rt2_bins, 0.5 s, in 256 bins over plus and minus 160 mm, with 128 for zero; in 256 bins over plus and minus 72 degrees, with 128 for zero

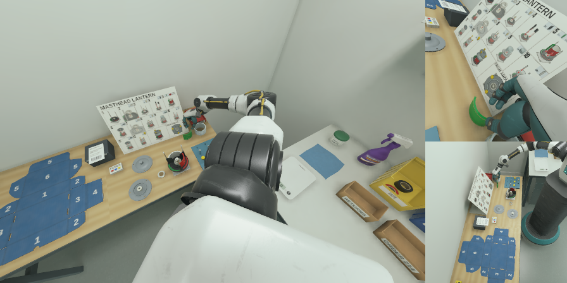R 365 -572 895, 7 21 -98, 100 -1 7, 21, tips 15 29 125, 24 65 126, 6 65 126, -10 40 66, -22 39 60. Base. Head -69 54. Camera 16 -75 1553, 22 -55 -81, -93 -37 0

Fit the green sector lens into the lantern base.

0 129 128 93 128 128 128 200 128 128 128 128 128 128 128 128 128 128 128 128 128 128 128 128 128 128 128 128
